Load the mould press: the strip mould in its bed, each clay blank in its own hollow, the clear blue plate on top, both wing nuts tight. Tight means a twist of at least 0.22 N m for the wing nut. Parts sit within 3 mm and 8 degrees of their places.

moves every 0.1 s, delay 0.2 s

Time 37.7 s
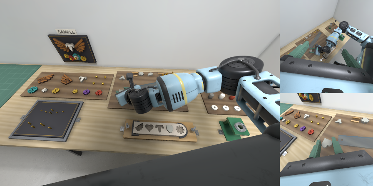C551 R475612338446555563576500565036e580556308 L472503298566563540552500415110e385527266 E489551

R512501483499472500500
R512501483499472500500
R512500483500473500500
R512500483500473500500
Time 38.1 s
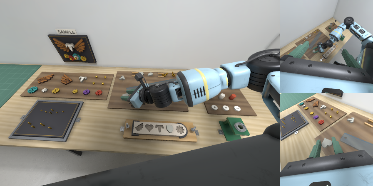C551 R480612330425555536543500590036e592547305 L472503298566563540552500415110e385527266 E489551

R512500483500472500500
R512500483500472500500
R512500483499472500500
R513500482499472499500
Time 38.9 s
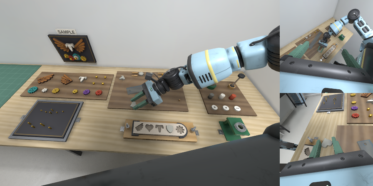C551 R491612315422555469463500593036e588534306 L472503298566563540552500415110e385527266 E489551

R515501480499473500500e494516503
R516501480500473500500e490514504
R517501479500472500500e487512504
R517503478500472500500e485510504
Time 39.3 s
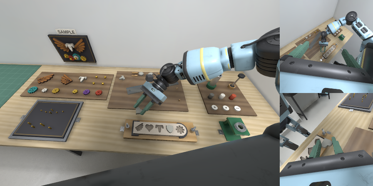C551 R497612308438555444433500574036e586538307 L472503298566564540552500415110e385527266 E489551

R518506477500473500500
R517510478500475499500
R513514484499482499500
R508516490499490500500
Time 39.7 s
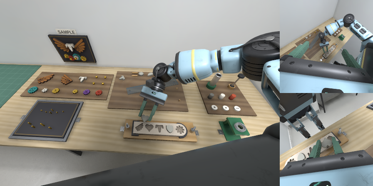C551 R505614297469555422407500537036e579543309 L472503298566564540552500415110e385527266 E489551

R504510496500495500500
R501503498
hold
R500500500
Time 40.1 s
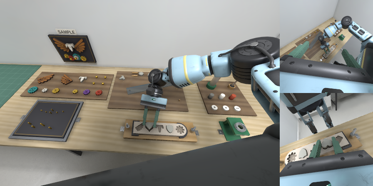C551 R508619294481554418403500523036e576546309 L472503298566564540552500415110e385527266 E489551

hold
R501503500
R502505499
R501505499
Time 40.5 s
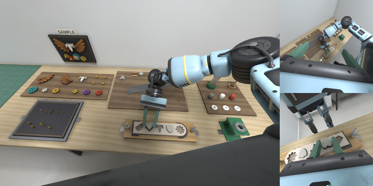C551 R509620294481555418403500523036e576546309 L472503298566563540552500415110e385527266 E489551

R500503500
R500503500
R500504500
R500505500
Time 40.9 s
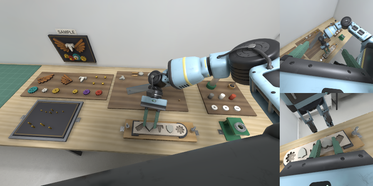C551 R509621294481555418403500523036e576547309 L472503298566563540552500415110e385527266 E489551

R500504500
R500502500
hold
hold
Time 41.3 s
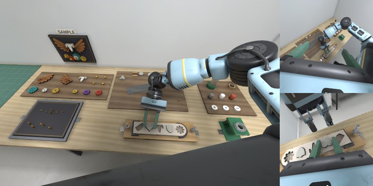C551 R509623293481555418403500523036e576549309 L472503298566563540552500415110e385527266 E489551

R500501500500501499506
hold
R500501500501500500500
hold
hold
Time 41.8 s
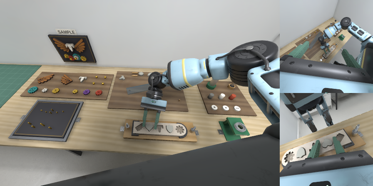C551 R509623293481555419403500523042e576548309 L472503298566563540552500415110e385527266 E489551

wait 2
R500491500
R500481500e503485500
R500471500e505479500
R500468500e507479499
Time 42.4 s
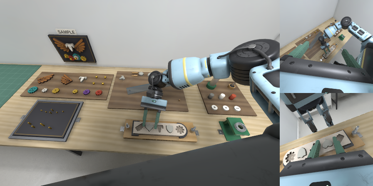C551 R509620293481555419403500523042e576548309 L472503298566564540552500415110e385527266 E489551

R500470500e508482498
R500475501e505485498
R500487500
hold
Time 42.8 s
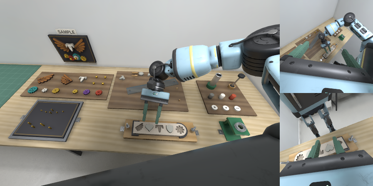C551 R509607294481556419403500523042e579537309 L472503298566563540552500415110e385527266 E489551

hold
R500500500
hold
R498500500500501500500
R494501502500503501500
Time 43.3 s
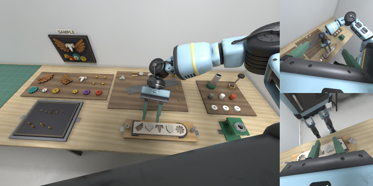C551 R509606294481555419403501523042e579537309 L472503298566563540552500415110e385527266 E489551

R488502504501505501500
R482503507501508502500e495501501
R475503510502511503500e495501501
R470503513502514503500e495502501
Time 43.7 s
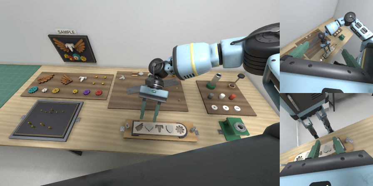C551 R504606295474556421405499530042e578538309 L472503298566563540552500415110e385527266 E489551

R465503516502517504500e492503502
R461502521502520504500e491504502
R458502526502522504500e490506502
R456501530502524505500e490506502
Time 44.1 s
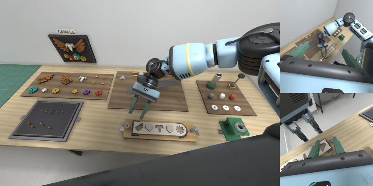C551 R489607302453556432415493553042e575539310 L472503298566564540552500415110e385527266 E489551

R455501535502527505500e491505501
R456500540501529504500e489506501
R459499546500531504500e488506501
R463499549500532504500e488507501
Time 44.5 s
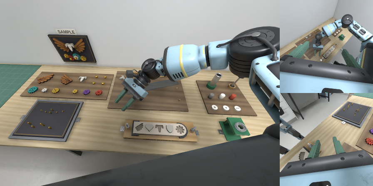C551 R472608315431554452437488577042e571541310 L472503298566564540552500415110e385527266 E489551

R468499552500532504500e488508501
R474499554499533504500e487508501
R481500554498534503500
R488500554497534503500
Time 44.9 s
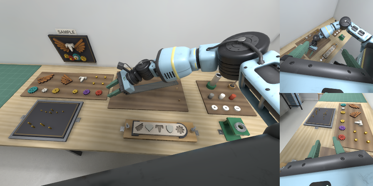C551 R456608339413549494485486598042e564544311 L472503298566564540552500415110e385527266 E489551

R494502551497533502500
R500504549496532502500
R506505544496531501500
R511507539496530501500e490507498
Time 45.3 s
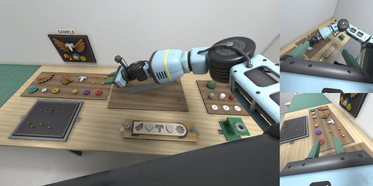C551 R453608361418547533533492594042e558547311 L472503297566564540552500415110e385526266 E489551

R513507534496528501500e490509498
R516509528496525500500e490508498
R517508523497523499500
R517507518497521499500
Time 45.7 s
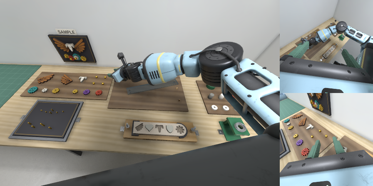C551 R458612376437550560568498573042e554550310 L472503298566564540552500415110e385527266 E489551

R515507513497517500500
R513506509498514500500
R511506507498511499500
R508504504499508499500
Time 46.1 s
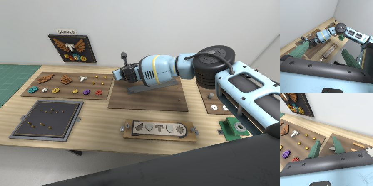C551 R465615382455553572585500553042e551552309 L472503298566563540552500415110e385527266 E489551

R505502503499505499500
hold
R500500501500501500500
R500500500
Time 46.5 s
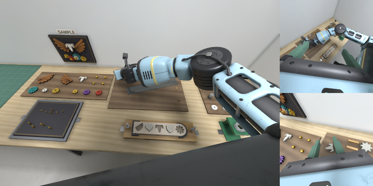C551 R467616384462555574589500546042e549553309 L472503298566563540552500415110e385527266 E489551

hold
hold
R500507499
R501516499
R501520499
